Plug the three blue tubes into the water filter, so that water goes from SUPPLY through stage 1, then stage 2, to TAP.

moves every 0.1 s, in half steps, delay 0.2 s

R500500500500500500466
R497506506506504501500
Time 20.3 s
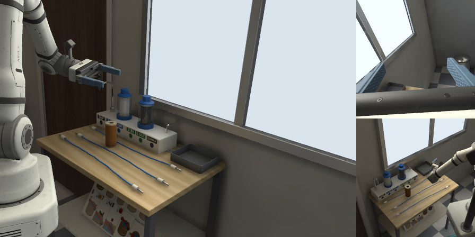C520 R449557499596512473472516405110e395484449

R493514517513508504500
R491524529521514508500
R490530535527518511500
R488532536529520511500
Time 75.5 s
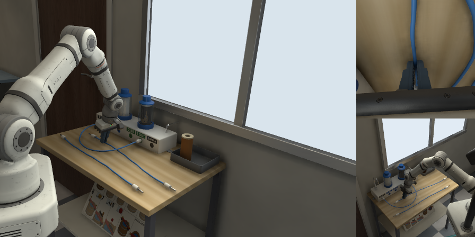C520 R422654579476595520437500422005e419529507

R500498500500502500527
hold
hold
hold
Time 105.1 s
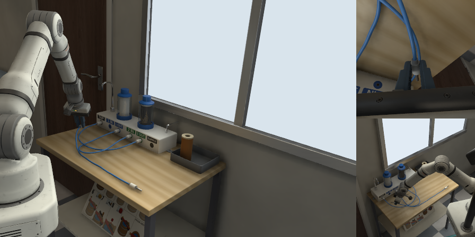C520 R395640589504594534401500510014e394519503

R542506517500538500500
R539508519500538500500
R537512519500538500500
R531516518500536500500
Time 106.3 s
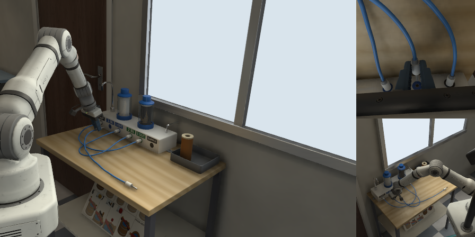C520 R412647599522594526424500565014e397532512

R518504515
R521504518
R519500520
R515498517
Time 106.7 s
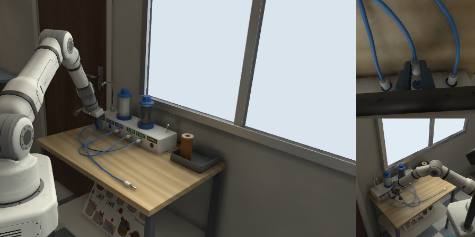C520 R415648602522594526424500565014e399535514

R515500519
R515500517500500500500
R512500514
R507500507
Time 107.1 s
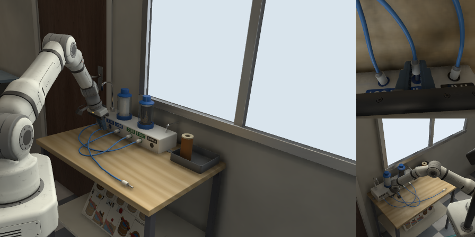C520 R418648606522594526424500565014e401538515

hold
hold
R510498512
R513498517
R515498519
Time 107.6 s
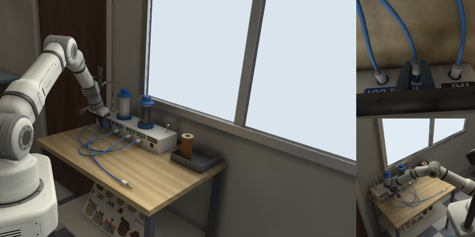C520 R418648606521594525424500565014e401539516

R512498514
R513498517505500497500
R515498519
R517498519
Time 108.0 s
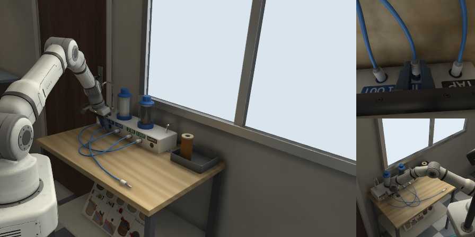C520 R419647607521595524424500565014e402541517

R519498522
R521498522507500495500
R520498524
R522498526
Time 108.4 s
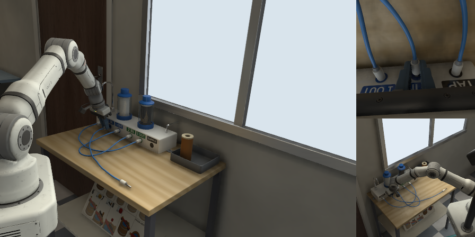C520 R419648608521595524424501565014e402541517

R522498526
R522498524
R522498524
R522498524
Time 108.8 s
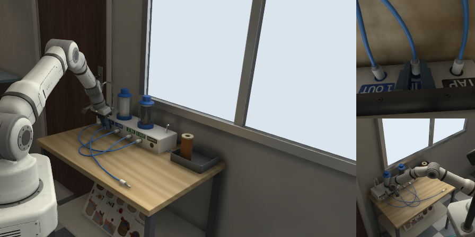C520 R420648609522595524424501565014e402542517

R522498526
R522498526
R522498524
hold
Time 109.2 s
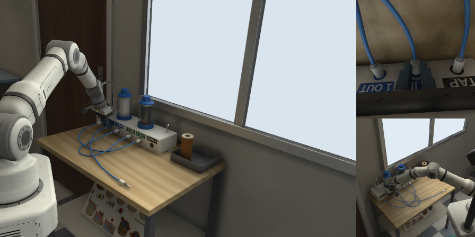C520 R421648610521595524424501565014e403544518

hold
R522498524
R524498526
hold
R525498529
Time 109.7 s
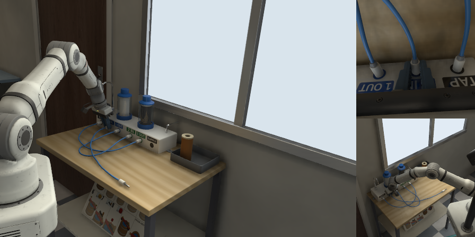C520 R421648610521595523424501565014e403544518

hold
hold
R517498519
R508498510
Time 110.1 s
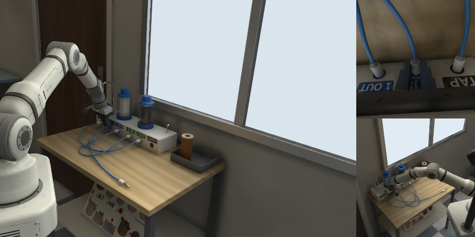C520 R421648610521595523424501565014e403544518

R502498502
R496498497505500497500
R497498495
hold
